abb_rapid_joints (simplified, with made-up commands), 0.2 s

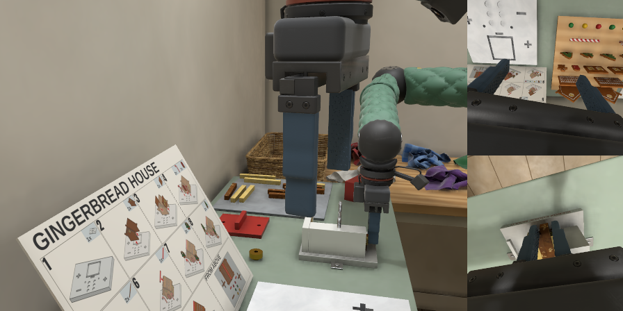R joints 89 25 -98 123 -96 83 -92, 545 62 44, 0 0 -100, -18 98 0, 22. L joints 29 105 -12 114 109 -100 21, 519 631 347, 0 0 -100, 0 100 0, 110. Torso joints 622. Base. Camera 436 968 453, 42 -87 -25, -90 -43 -2
T_ROB_R: MoveAbsJ [89.1,25.1,-98.3,123.3,-95.9,82.8,-91.9], v10, fine, tool0;
T_ROB_R: g_MoveTo 22.0;
T_ROB_L: MoveAbsJ [28.6,104.8,-12.1,114.3,109.0,-99.7,20.9], v10, fine, tool0;
T_ROB_L: g_MoveTo 110.0;
Set_torso [622.1];
Set_base [0.0,0.0,0.0];

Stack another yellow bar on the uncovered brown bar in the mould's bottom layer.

T_ROB_R: MoveAbsJ [91.0,25.4,-96.3,123.8,-93.0,84.2,-92.0], v150, fine, tool0;
T_ROB_L: MoveAbsJ [28.7,104.8,-12.2,114.4,109.1,-99.7,20.9], v10, fine, tool0;
Set_base [0.1,0.1,0.0];
